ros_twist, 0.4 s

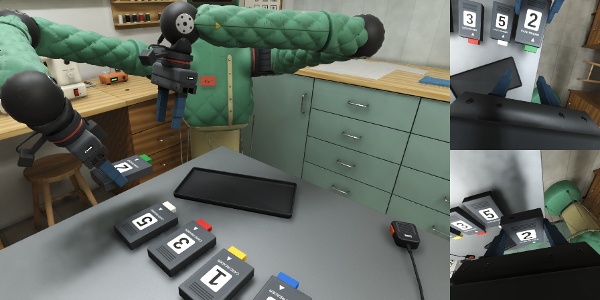R 844 -298 951, -28 38 -88, -81 -59 0, 70. L 750 -177 1026, 15 -21 -97, -81 -59 1, 52. Camera 1407 -122 1282, -88 10 -46, 12 99 -1

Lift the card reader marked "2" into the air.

right_twist: {linear: {x: -0.018, y: 0.044, z: 0.080}, angular: {x: 0.00, y: 0.00, z: 0.00}}
right_gripper: {position: 0.058}
left_twist: {linear: {x: 0.000, y: 0.000, z: -0.002}, angular: {x: 0.00, y: 0.00, z: 0.00}}
left_gripper: {position: 0.052}
